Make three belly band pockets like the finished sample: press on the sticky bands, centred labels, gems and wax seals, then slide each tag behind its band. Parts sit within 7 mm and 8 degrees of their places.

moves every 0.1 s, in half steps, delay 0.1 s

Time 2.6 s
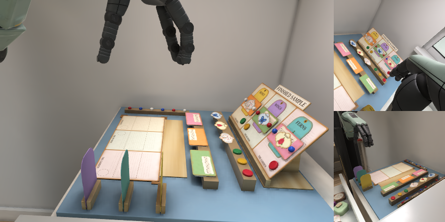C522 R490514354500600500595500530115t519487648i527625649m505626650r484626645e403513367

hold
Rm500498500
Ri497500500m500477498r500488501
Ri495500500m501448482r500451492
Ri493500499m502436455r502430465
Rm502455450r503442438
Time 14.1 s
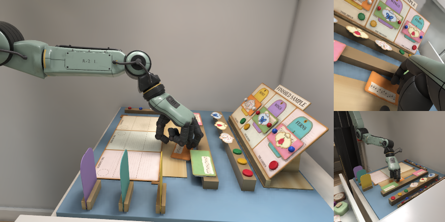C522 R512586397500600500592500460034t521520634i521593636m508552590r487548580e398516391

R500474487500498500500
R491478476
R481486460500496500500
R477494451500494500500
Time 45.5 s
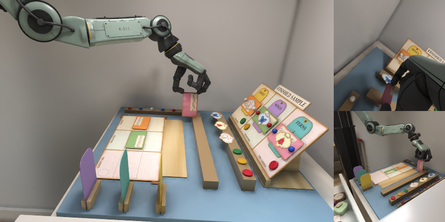C522 R525562451501600500600499497029t522523631i522589632m508553577r487550569e416505410

R454498406499500503500
R452504401
R452504401
R452502401499500503500
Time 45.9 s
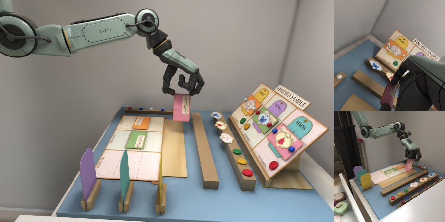C522 R514559429501600500600499497029t522523631i522589632m508553577r487550569e400515397

R452502401
R454504400
R453504403
R453502403499500503500
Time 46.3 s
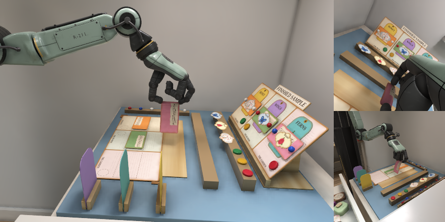C522 R505559410500600500600500497029t522523631i522589632m508553577r487550569e391519391

R453502403
R453502403
R452504406499502503500
R447506410
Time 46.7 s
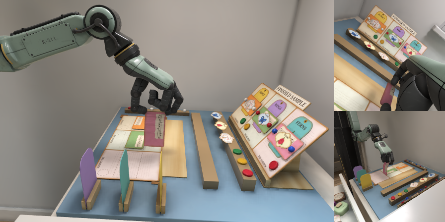C522 R494560388500600501600500497029t522523631i522589632m508553577r487550569e380522385

R444512427
R441520459
R451522485
R475514498
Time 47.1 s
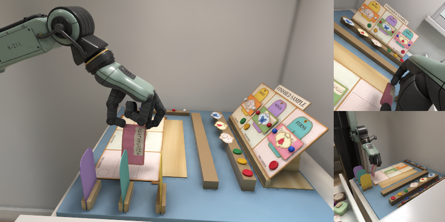C522 R482562373499600501600501496029t522523631i522589632m508553577r487550569e369523384

hold
R503502501499500503500
hold
hold
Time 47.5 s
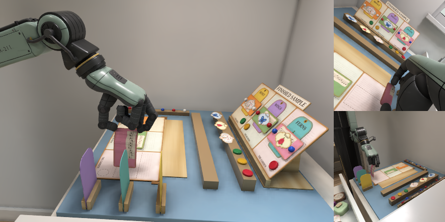C522 R479564373498600500600502496029t522523631i522589632m508553577r487550569e366523385

R498520505
R497542512
R499548527496500500500
R501544541489500501500
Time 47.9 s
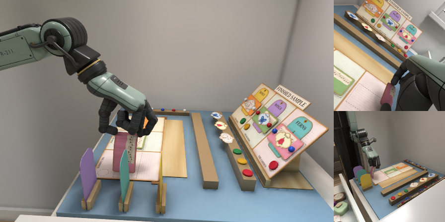C522 R479570375498600500600502496029t522523631i522589632m508553577r487550569e365523385

R500542544485498500500
R501542539484498499500
R500542533484500499500
R501542526485500500500
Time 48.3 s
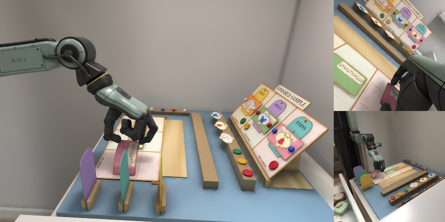C522 R479580383497599488600502497029t522523631i522589632m508553577r487550569e364523385

R502538519487500500500
R501532513491500500500
R501524506
R499516503
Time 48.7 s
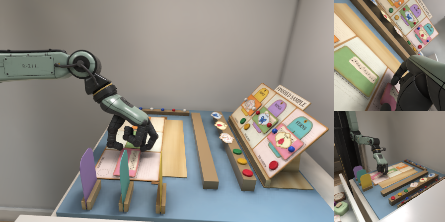C522 R479588386497598479600502496029t522523631i522589632m508553577r487550569e365523386

R500510500
R499508498
hold
hold
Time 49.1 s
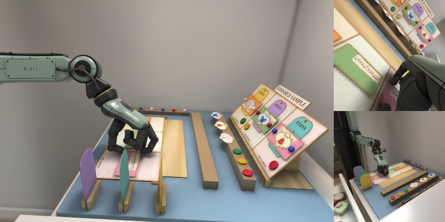C522 R479589387498598480600502496029t522523631i522589632m508553577r487550569e365523386

R497504499
R497502499t500501500i500499500
R497500499t500500501i500500501
R497498499t500499502i500501502
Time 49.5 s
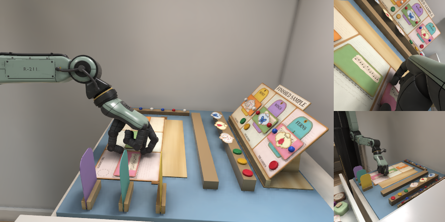C522 R479589387498598480600502496029t522523631i522589632m508553577r487550569e365523386

R500496500t498499502i500501503
R500496500t499498503i499502503
R500496500t497496506i498504506
R500496500t498496506i498506508
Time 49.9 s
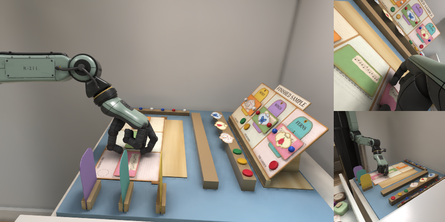C522 R479588387497598480600502496031t521521633i522589634m508553577r487550569e365523386

R502494499m500500502r500499502
R500492500m500499503r500499503
R500492500t500500501i499503502
R502490499t501499501i500501500m500500502r500500502
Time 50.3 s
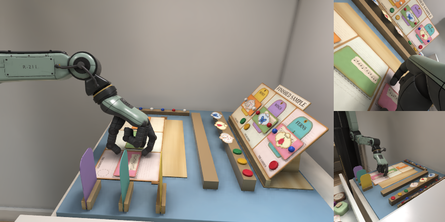C522 R479587387497598480600502496037t519517639i520595642m508553580r487549571e365523386

R502492499i500500499m500500505r500499504
R500496500m500500507r500499506
Ri500500499m500500506r500499505
Rm500500504r500500504
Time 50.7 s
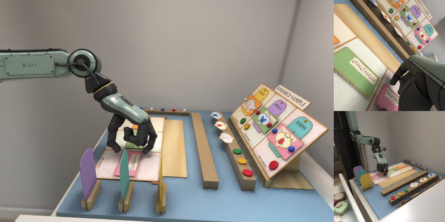C522 R479586387497598480600502496038t520517640i520595641m508552586r487548577e365523386

R500496500
R502482499m500500502
R507466501m500500501
R530460504i500501500
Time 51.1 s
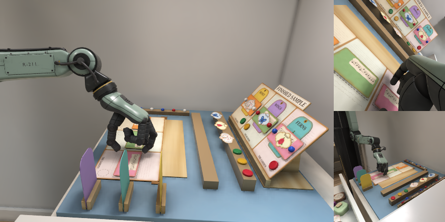C522 R479583386497598480600502496038t520516640i520595641m508552589r487548579e365523386

R554464506
R540480506
R514492502
hold
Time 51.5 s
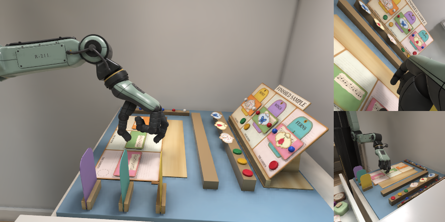C522 R487577388497598480600502496039t520516640i520596641m508552589r487548579e373523386

hold
R500500500
hold
Rt500499500i500501501
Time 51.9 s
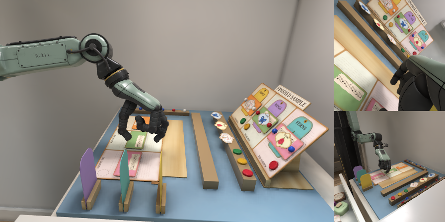C522 R487576387497598480600502496039t520516640i520596641m508552589r487548579e373523386

Rt500493504i499508505
Rt503484508i499518508
Rt498477507i500524506
Rt498480503i501518502
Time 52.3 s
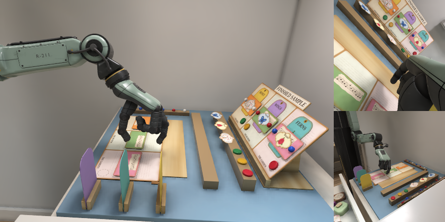C522 R487577388497598480600502496052t521508645i518607647m508552589r487548579e373523386

Rt499488500
Rt501494499
hold
Rt500499500i500501500
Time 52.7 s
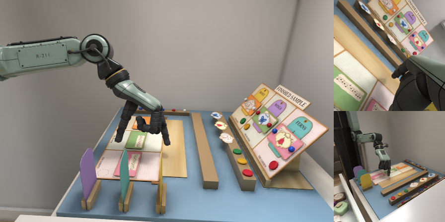C522 R487577388497598480600502496082t520487648i519624649m508552589r487548579e373523386

R507494501t499507501i500494501
R533468505t499511501i500490501
R559444508501496497500t500512501i500489501
R563444508507484490500t500509500i500492499
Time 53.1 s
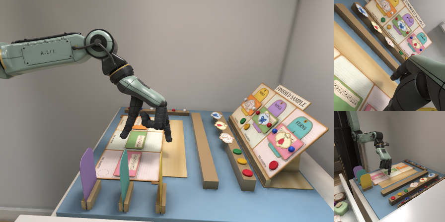C522 R492572388498598480600501497071t519494648i519615651m508552589r487548579e376522387

R557454504513474485500t500506500i500492499
R553458504515470484500t500503499i500491500
R553458504514470483500t500502498i500490500
R554460503516470482500t500506499i500490500
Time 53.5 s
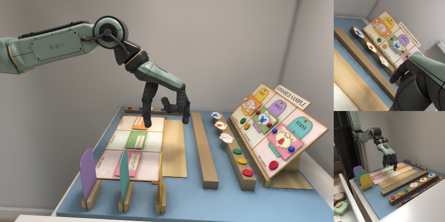C522 R507560390513599491598489518055t519503649i519602650m508552589r487548579e386520385

R556460503517468483500t500509500i500490500
R556458503516468482500t500510500i500490500
R554460503516470482500t500511500i500489500
R554460503517470483500t500511500i500495500
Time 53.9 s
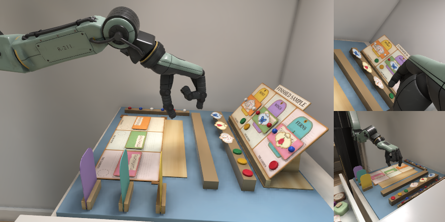C522 R518552392524597505590476537040t519513649i520591650m508552589r487548579e393518383

R556460503517470483500t500511500i500495500
R556462503516470482500t500510500
R556464503516470482500t500501500i500495500
R556464503515470484500t501504499i501491499m500500497r500500497
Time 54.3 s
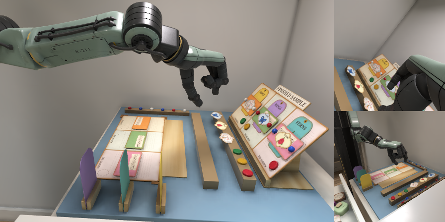C522 R533542394535590525573457554023t519526649i520584650m508552589r487548579e410511376

R556470503513472485500t500501500i500499500m500500501r500500501
R560480505508484490500t500501500i500501500m500500501r500500501
R559492508t500502500i500504500
R536498507t500502500i500502500
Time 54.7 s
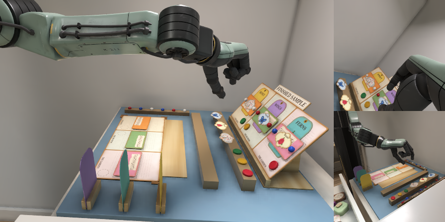C522 R544538395537586535562449560022t520527648i520582650m508552589r487548580e422503372

R512500501500500500500
hold
hold
hold
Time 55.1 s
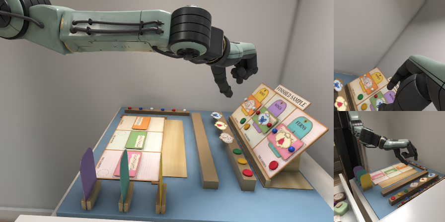C522 R547538395537586536562449560020t520529648i520584650m508552590r487548580e427499371

R501508502e498510501
R501522502e498522501
R498534501e498536501
R499544498e500542500
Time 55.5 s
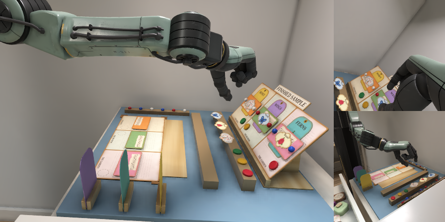C522 R547541396537586536562449560020t520529648i520584650m508552590r487548580e427501371

R500554500e500542500
R500548500e500540500
R500540500e500540500
R500540500e500540500
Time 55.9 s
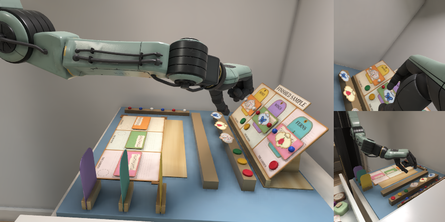C522 R547553395537586536562449560020t520529648i520584650m508552590r487548580e427512371

R500540500e500540500
R500536500e500540500
R500538500e500540500
R500540500e500540500
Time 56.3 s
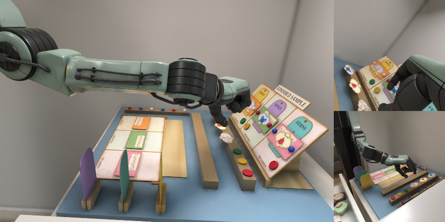C522 R547561395537586536562449560020t520529648i520584650m508552590r487548580e427519371

R500540500e500542500
R500532500e498544501
R500518500e498532501
hold
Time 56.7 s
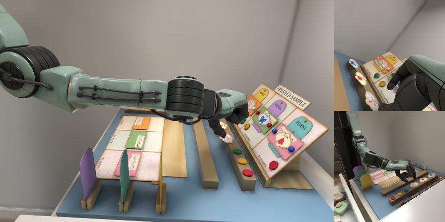C522 R547569395537586536562449559020t520529648i520584650m508552590r487548580e427530371

hold
hold
hold
hold
R499520503
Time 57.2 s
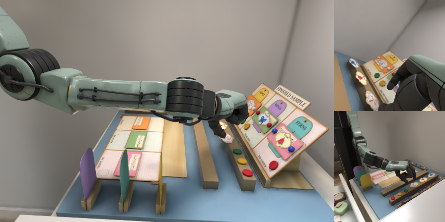C522 R547569395537586536562449560020t520529648i520584650m508552590r487548580e427530371

R499540503
R501550502
R502546504
R506532508
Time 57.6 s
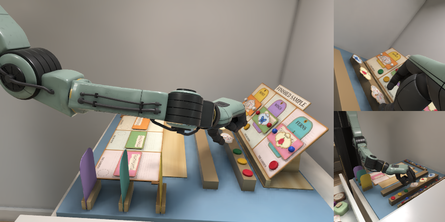C522 R547577396537586536562449560020t520529648i520584650m508552590r487548580e429528371

R510518513
R513506514
R512500512
R508492507
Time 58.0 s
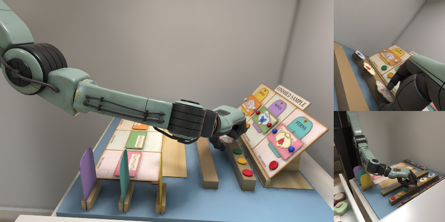C522 R549580398537586536562449560020t520529648i520584650m508552590r487548580e431526372

R502488504
R501484502
R501486502
R501488502
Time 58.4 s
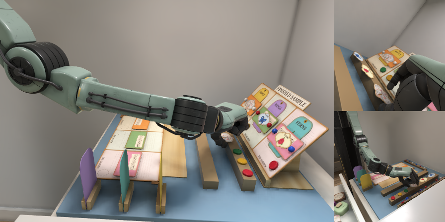C522 R550578399537586536562449560021t520528649i520584650m508552590r487548580e432526372

R501490502
R502488499
R502488499
hold
